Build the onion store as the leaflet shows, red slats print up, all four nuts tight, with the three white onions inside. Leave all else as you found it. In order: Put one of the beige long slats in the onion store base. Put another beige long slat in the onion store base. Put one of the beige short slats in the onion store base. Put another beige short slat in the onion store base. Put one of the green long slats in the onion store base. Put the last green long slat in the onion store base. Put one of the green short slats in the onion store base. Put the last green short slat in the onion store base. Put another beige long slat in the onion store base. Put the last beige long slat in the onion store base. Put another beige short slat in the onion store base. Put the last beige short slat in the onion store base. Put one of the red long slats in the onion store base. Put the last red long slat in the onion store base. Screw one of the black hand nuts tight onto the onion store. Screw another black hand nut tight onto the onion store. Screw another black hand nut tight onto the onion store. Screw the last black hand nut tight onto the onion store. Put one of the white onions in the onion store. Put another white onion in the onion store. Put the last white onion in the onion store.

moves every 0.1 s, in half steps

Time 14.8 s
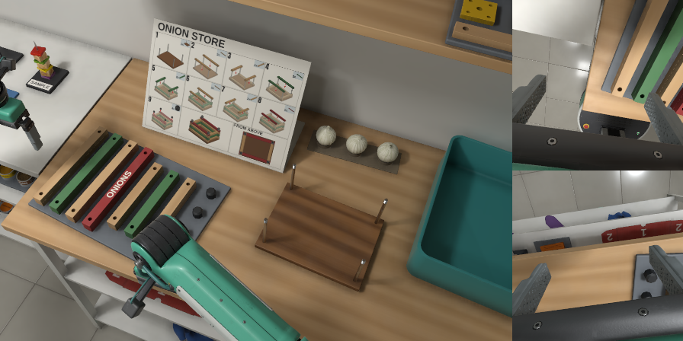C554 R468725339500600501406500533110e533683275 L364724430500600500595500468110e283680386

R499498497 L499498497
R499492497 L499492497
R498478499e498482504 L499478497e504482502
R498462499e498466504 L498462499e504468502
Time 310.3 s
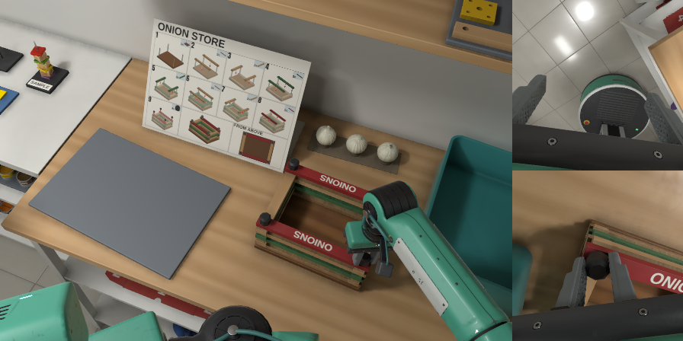C554 R562732362500600500400500490025e593670275 L324714380500600500591500542110e294671292

R499498497501546498500
R499498497501592498500e499490502
R499498497499612497500
R499498497499612497500e500488504
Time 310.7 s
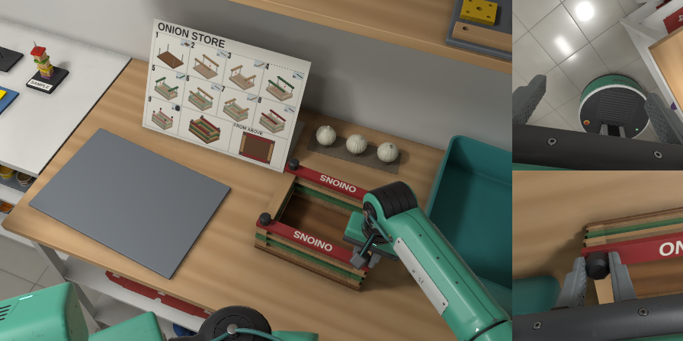C554 R562732362500600501413499550025e593668275 L324714380500600500591500542110e294671292

R499500497499614497500
R499500497499614497500e500486504
R499500497499614497500
R500500496498616499500e499488506
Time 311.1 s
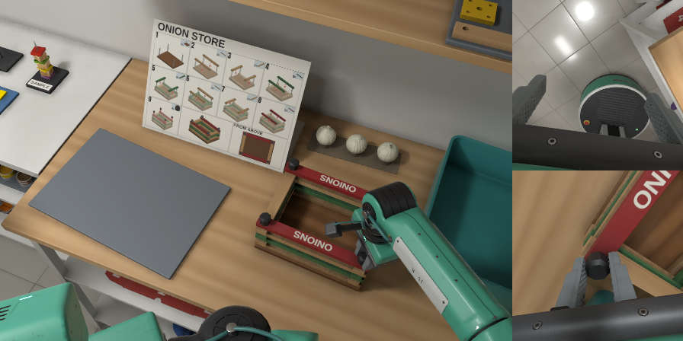C554 R562732363500600501477499597025e593666275 L324714379500600500591500542110e294671292

R500500496498616499500
R500500496498614499500e499488506
R500500496498614499500
R500500496498614499500e499486506
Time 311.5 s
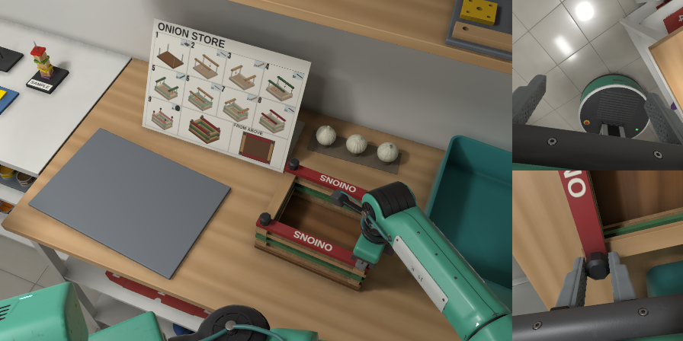C554 R562733363501600501547499588025e592663276 L324714380500600500591500542110e294671292

R500500496497616501500
R500500496497616501500e499484506
R498502495497614501500
R498502495497614501500e499484506
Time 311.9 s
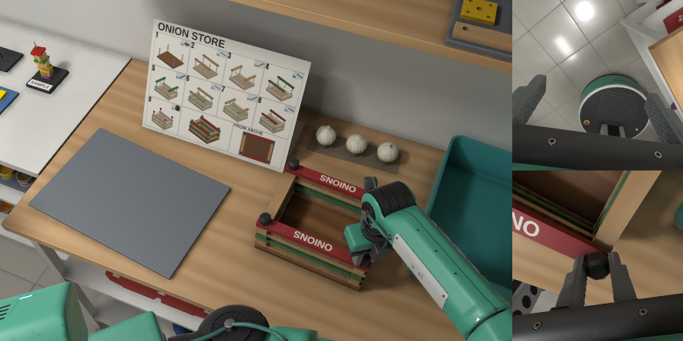C554 R562733363501600501599499515025e591659276 L324714380500600500591500542110e294671292

R498502495497614501500
R498502495497616501500e499486506
R498502495499616502500
R498502495500614500500e497482503
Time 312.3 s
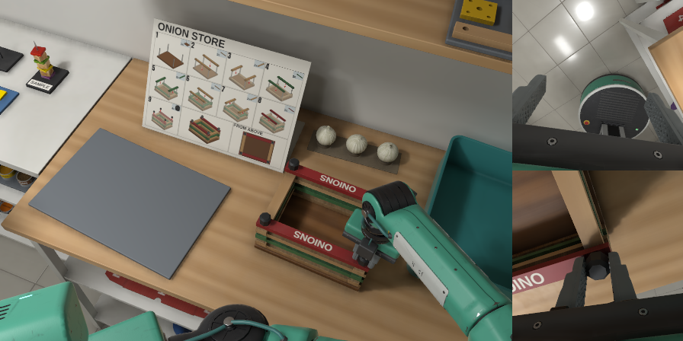C554 R562733363501600501578500437025e591656277 L324714380500600500591500542110e294671292

R498502495500614500500
R498502495500614500500e495482506
R498502495500616500500
R498502495500616500500e496484509
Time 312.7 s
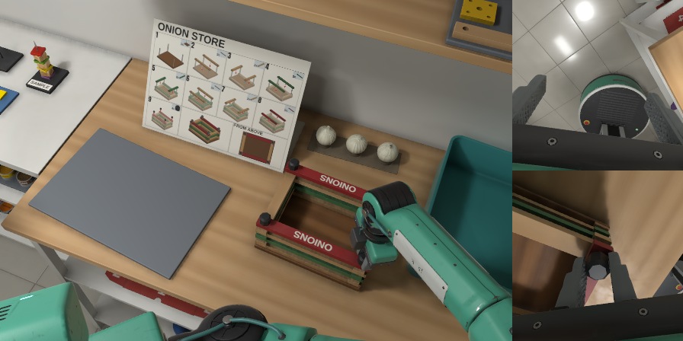C554 R562733363501600501506501400025e589651278 L324714380500600500591500542110e294671292

R498502495500614500500
R498504495500614500500
R498504495498614499500e495480511
R498504495498608499500
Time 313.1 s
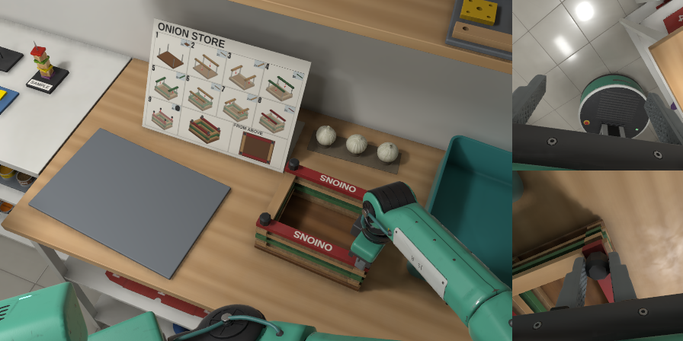C554 R562733363500600500432501427025e588647279 L324714379500600500591500542110e294671292

R498504495500570500500
hold
hold
hold
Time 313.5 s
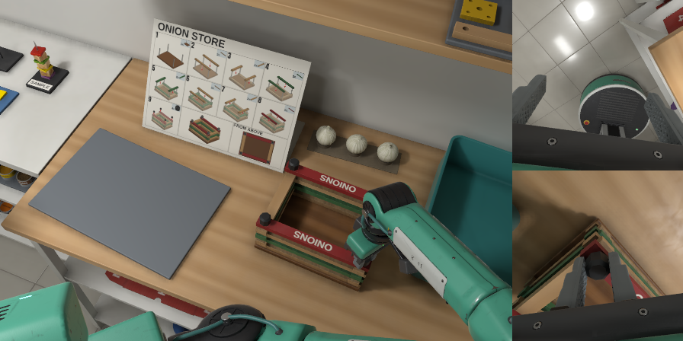C554 R562733363500600501418501443025e587645279 L324714380500600500591500542110e294671292

R498504495500490500510
R498504495500474500508
R499502497500440500500
R501498498500408500500e510524498
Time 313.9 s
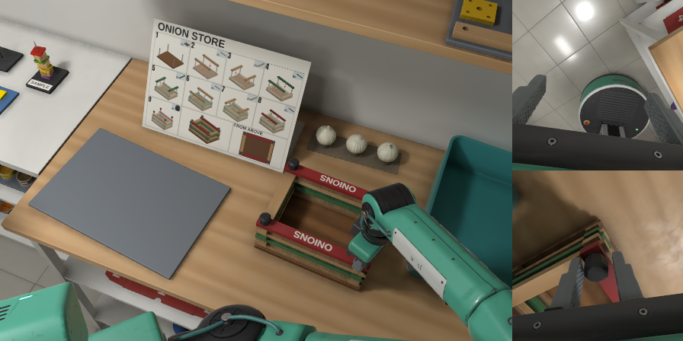C554 R562733362500600500438500422033e587645279 L324714379500600500591500542110e294671292

R499496497500392500500
R499498497502388501500
R500498500502388501500e509526500
R500498500500388500500
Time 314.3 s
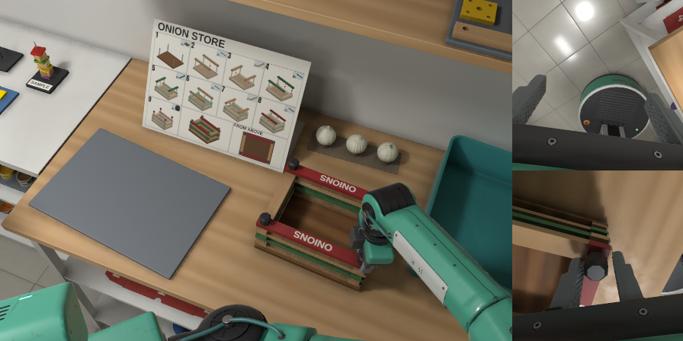C554 R562733362500600501513501401033e589651278 L324714379500600500591500542110e294671292

R499498497500388500500e508526502
R499498497500388500500
R499496497502388501500
R501496498502388501500e505520498
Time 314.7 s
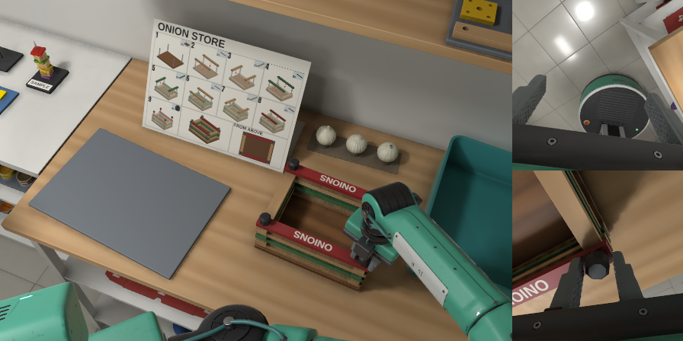C554 R562733362500600501581500441033e590655277 L324714380500600500591500542110e294671292

R499498497500388500500
R499498497500388500500e506522501
R499498497499388502500
R501498498499388502500e506520501
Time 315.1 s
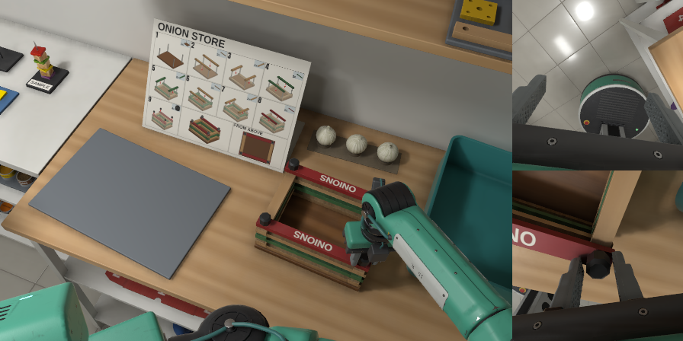C554 R562733362500600500598500517033e591659277 L324714380500600500591500542110e294671292

R501498498502388501500
R499498497502388501500e504518500
R499496497500388500500
R499498497500388500500e504516500
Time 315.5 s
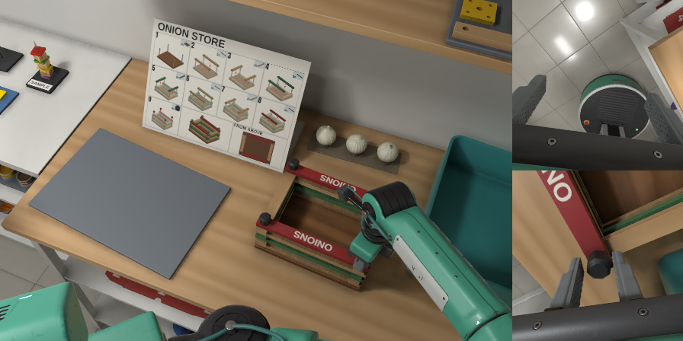C554 R562733362500600500555500583033e592662276 L324714379500600500591500542110e294671292

R500498500502388501500
R499498497500388500500e504516500
R499496497500388500500
R499498497499388502500e505516504
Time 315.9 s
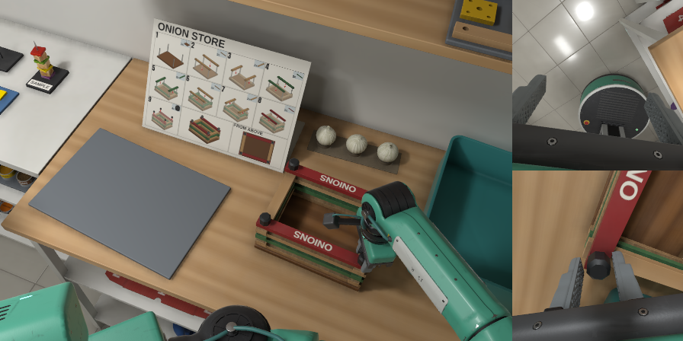C554 R562733362500600500478500598033e593665276 L324714380500600500591500542110e294671292

R499498497499388502500
R501498498500388500500e504516502
R501498498500388500500
R499498497502388501500e502514501
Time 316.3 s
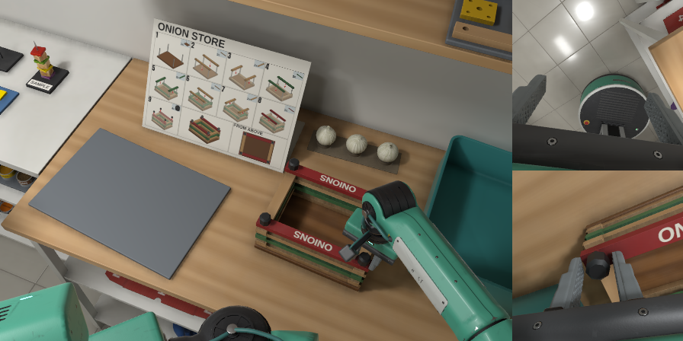C554 R562733362500600500414500552033e593668276 L324714379500600500591500542110e294672292

R499496497502388501500
R499496497500396500500e504512502
R499498497500434500500
R501500498500474500500
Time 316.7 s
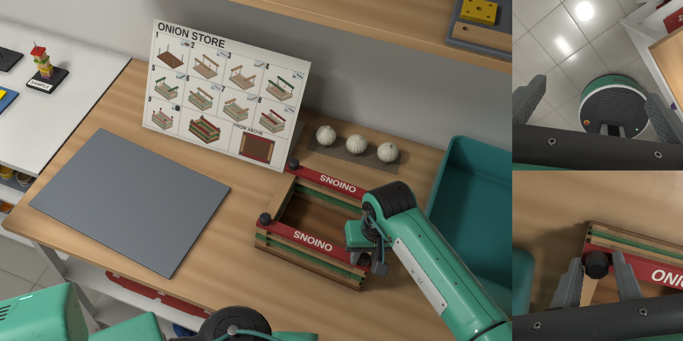C554 R562732362500600500400500496033e593670275 L324714379500600500591500542110e294671292

R501498498
hold
R499498497500502500467
R501498498500508500500
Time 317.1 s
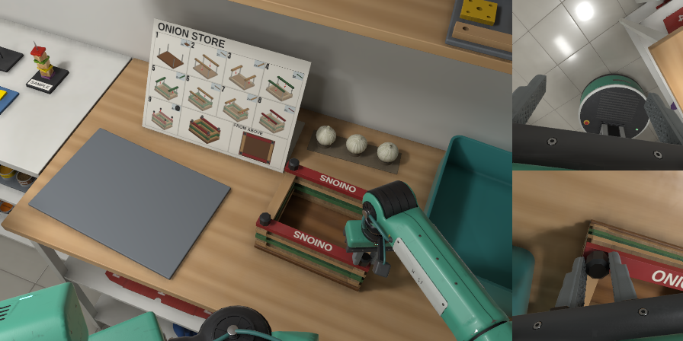C554 R562732362500600500400500495025e593670275 L324714379500600500591500542110e294671292

R501498498500522500500
R502498496500556500500e499494502
R502498496500590500500
R502500496498608499500e500490504
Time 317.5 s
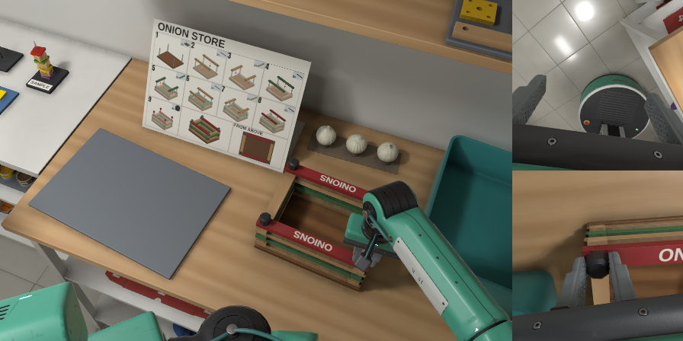C554 R562732362500600500409500540025e593669275 L324714380500600500591500542110e294671292

R502500496498614499500
R502500496499614497500e500490504
R502500496499612497500
R502500496498612499500e498488508
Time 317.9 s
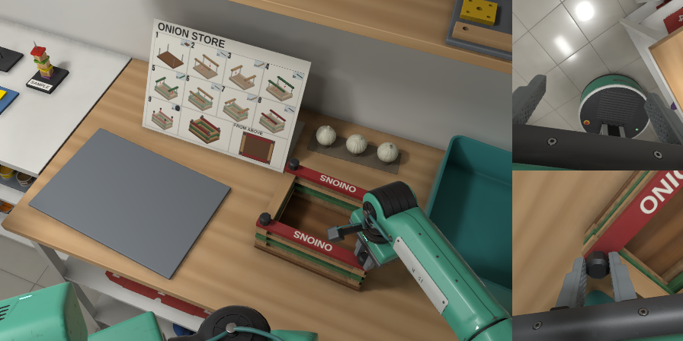C554 R562732362500600501466499594025e593667275 L324714379500600500591500542110e294671292

R502500496498614499500
R502500496498614499500e499486506
R502500496498612499500
R502500496498612499500e498486508
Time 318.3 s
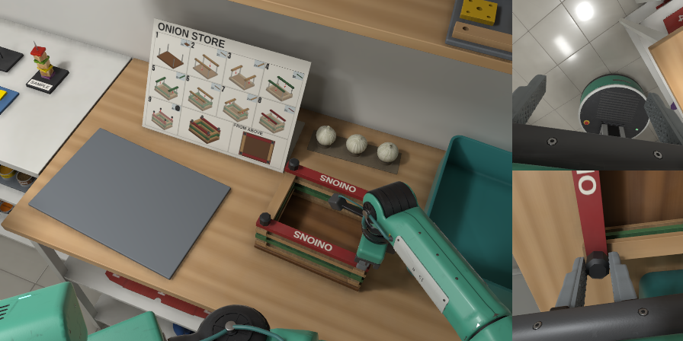C554 R562732363500600501545499589025e592663275 L324714379500600500591500542110e294671292

R502500496498612499500
R502500495498612499500e498486505
R502500495496612498500
R502500495496614500500e498482508
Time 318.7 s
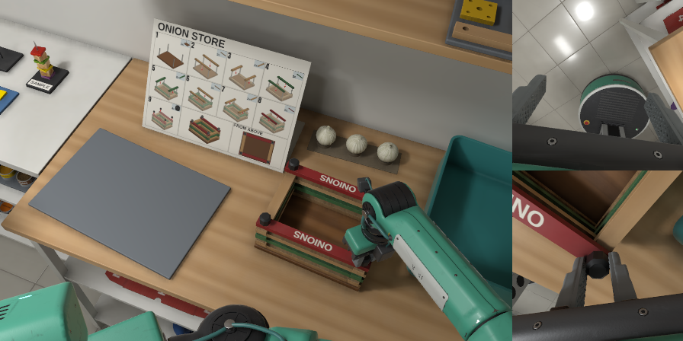C554 R562732363500600501596499529025e592660276 L324714380500600500591500542110e294671292

R502500495497614501500
R501500494498612499500e498482505
R501500494498612499500
R501500494498612499500e497484507
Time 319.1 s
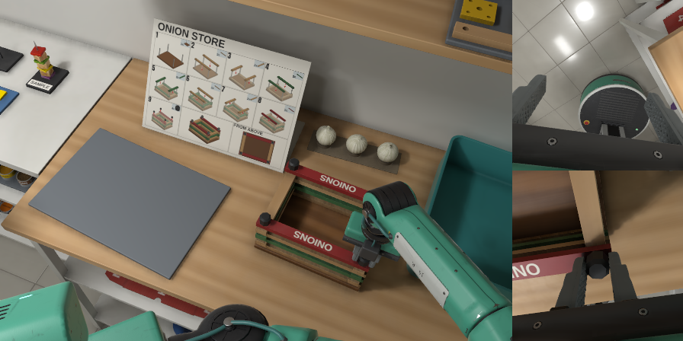C554 R562732363500600501592500460025e591656277 L324714380500600500591500542110e294671292

R501500494498614499500
R501500494498614499500e496482509
R501500494498612499500
R501500494498612499500e495478511
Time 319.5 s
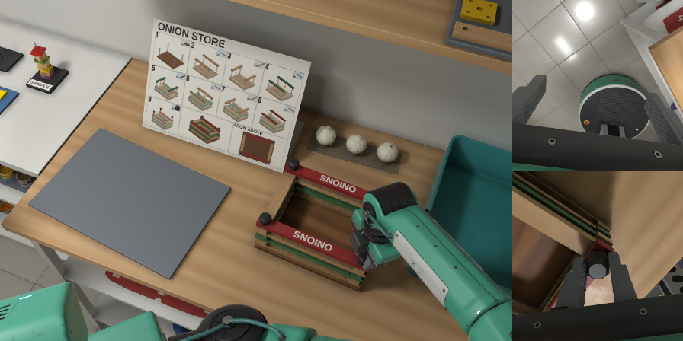C554 R562732363500600501524501403025e589652277 L324714380500600500591500542110e294671292

R501500494497612501500
R501502494497612501500e494478513
R501502494497612501500
R501502494496614498500e495478515
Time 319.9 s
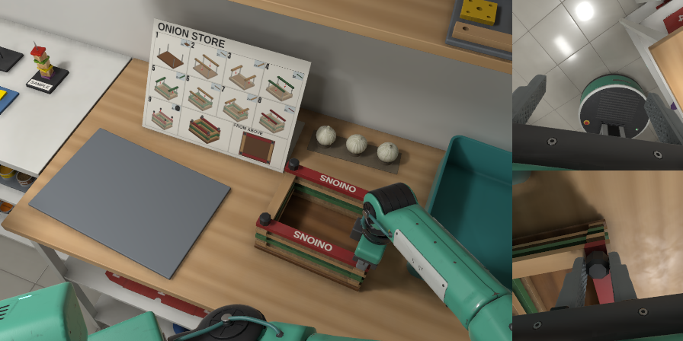C554 R562732363500600502447501415025e588647278 L324714379500600500591500542110e294671292

R501502494496606500500
R500502496497568501500
hold
hold
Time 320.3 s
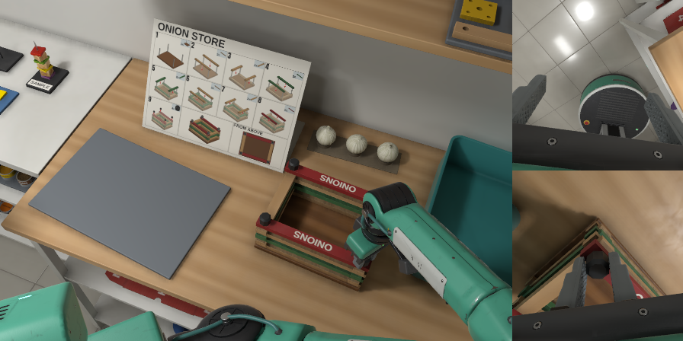C554 R562732363500600501418501443025e587644279 L324714379500600500591500542110e294671292

hold
R500502496497490501510
R500502496497474501508
R502500496500440500500e507518499
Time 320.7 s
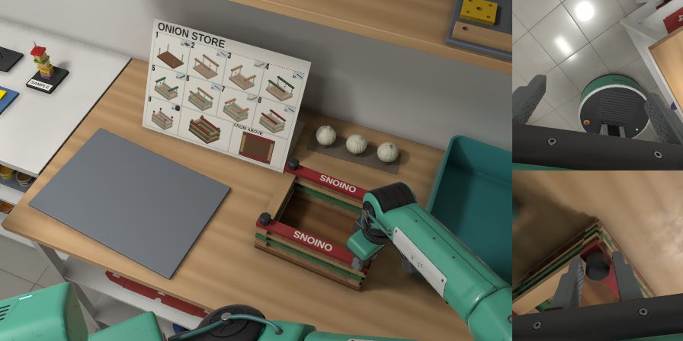C554 R562733362500600500422500437033e587645280 L324714379500600500591500542110e294671292

R501498498502408501500
R499498497500392500500e511526496
R499498497500388500500
R499498497500388500500e509526500
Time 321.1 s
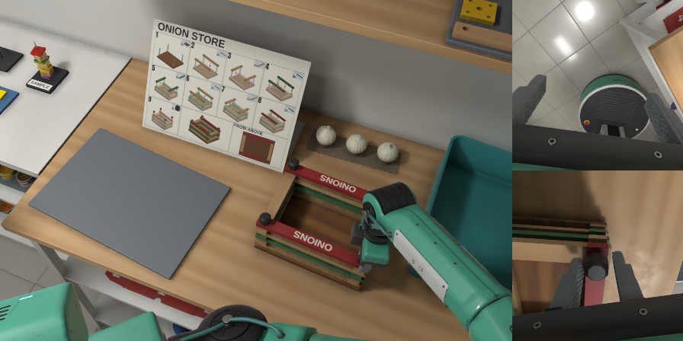C554 R562733362500600500483500401033e589649278 L324714379500600500591500542110e294671292

R499498497502388501500
R499498497502388501500
R499498497500386500500e507522499
R499498497500386500500
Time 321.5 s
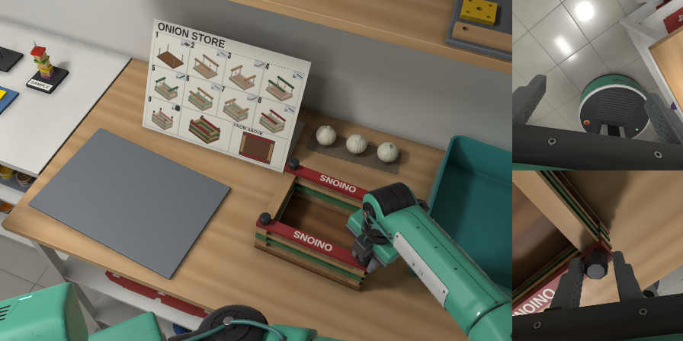C554 R562733362500600500568500427033e590654277 L324714379500600500591500542110e294671292

R501498498500388500500
R501498498500388500500e507518499
R499498497500388500500
R498498499501388503500e507522499
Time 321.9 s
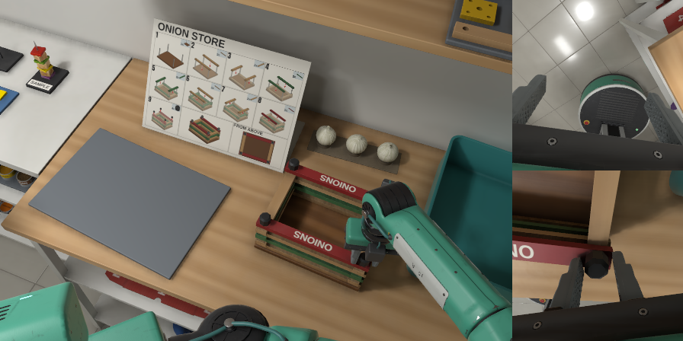C554 R562733362501600500600499498033e591658277 L324714380500600500591500542110e294671292

R499498497501388503500
R501498498502388501500e504520500
R501498498500388500500
R499498497500388500500e505520504
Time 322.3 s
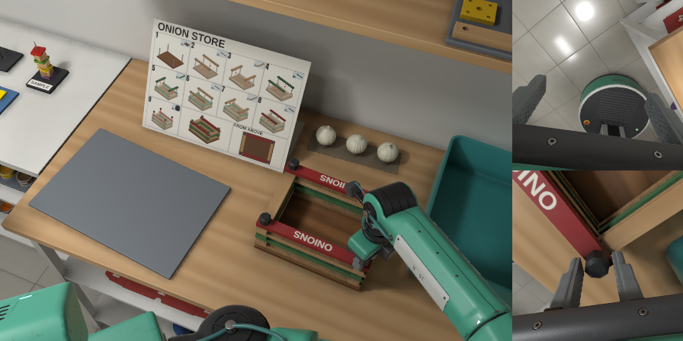C554 R562733362500600500577500563033e592661276 L324714379500600500591500542110e294671292

R499498497500386500500
R499498497502386501500
R499498497502388501500e503518503
R499498497500388500500
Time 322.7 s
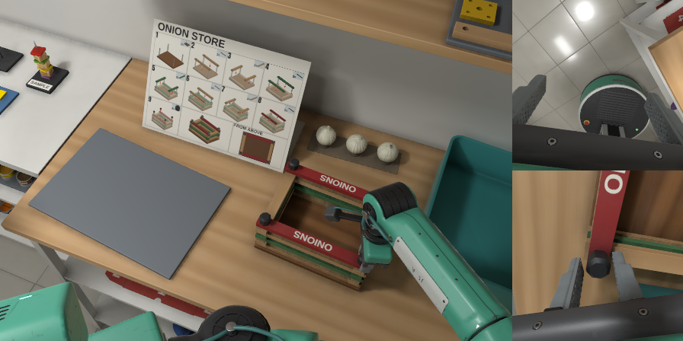C554 R562733362500600501497499600033e592665275 L324714379500600500591500542110e294671292

R499498497500388500500
R501498498500388500500e503514503
R501498498500388500500
R499498497499388502500e504518506
